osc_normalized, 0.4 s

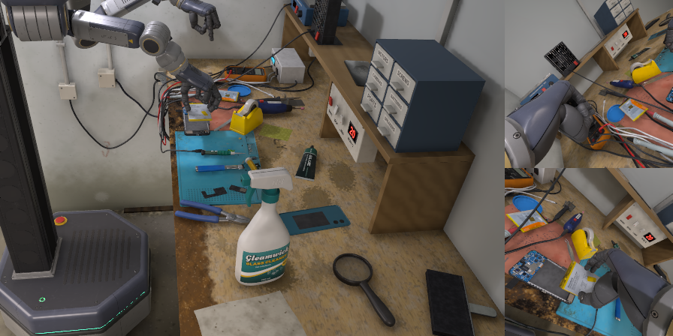R 422 -22 90, 1 0 -100, 100 0 1, 47, tips 14 16 124, 24 77 125, 7 79 125, -10 43 55, -22 42 51. L 483 296 173, 37 -21 -91, -78 45 -42, 0, tips 21 -44 81, 17 -48 125, 6 -44 75, -10 -40 66, -22 -38 60. Base. Camera 326 -1208 754, 18 79 -59, 98 -16 8

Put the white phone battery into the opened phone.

[-0.018, 0.214, -0.200, -0.004, 0.004, -0.036, 0.32, 0.000, 0.000, 0.000, 0.000, 0.000, 0.000, 0.000, 0.000, 0.000, 0.000, 0.000, 0.000, 0.000, 0.000, 0.000, 0.000, 0.000, 0.000, 0.000, 0.000, 0.000, 1.00, 0.000, 0.000, 0.000, 0.000, 0.000, 0.000, 0.000, 0.000, 0.000, 0.000, 0.000, 0.000, 0.000, 0.000, 0.000, 0.000, 0.000, 0.000]
